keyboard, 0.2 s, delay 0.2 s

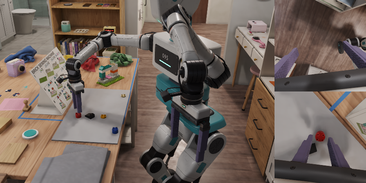R -323 799 1361, 0 100 0, -52 0 86, 43. L 163 574 748, 0 100 0, -45 0 89, 128. Base. Camera 861, 0 45 89, 100 -1 0

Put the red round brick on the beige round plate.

R> f12 q1
